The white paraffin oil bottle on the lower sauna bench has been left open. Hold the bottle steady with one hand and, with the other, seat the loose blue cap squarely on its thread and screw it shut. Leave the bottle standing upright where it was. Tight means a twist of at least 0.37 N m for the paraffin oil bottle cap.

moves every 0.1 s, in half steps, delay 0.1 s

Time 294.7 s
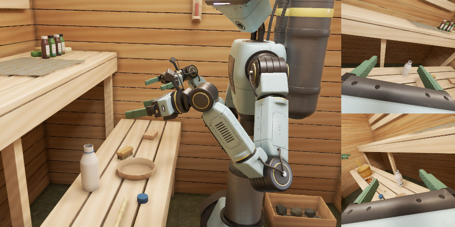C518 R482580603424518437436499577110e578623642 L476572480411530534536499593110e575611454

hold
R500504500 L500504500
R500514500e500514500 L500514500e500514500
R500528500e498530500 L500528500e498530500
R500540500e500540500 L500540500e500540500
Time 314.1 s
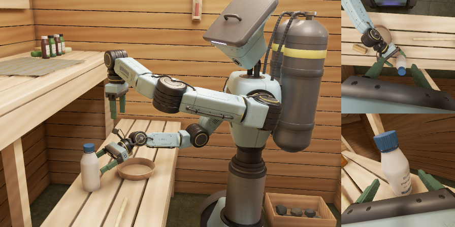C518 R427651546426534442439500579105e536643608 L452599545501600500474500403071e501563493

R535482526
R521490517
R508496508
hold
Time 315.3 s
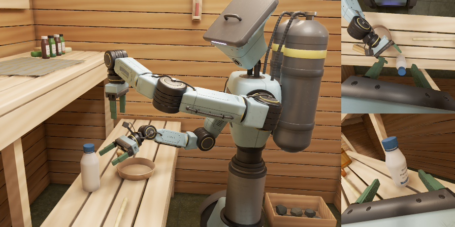C518 R435648552426534442438500579105e544648613 L452599545501600500474500403071e501563493

hold
hold
hold
hold
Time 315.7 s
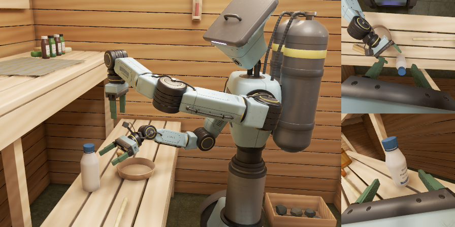C518 R435648552426534442438500579105e544648613 L452599545501600500474500403071e501563493

done
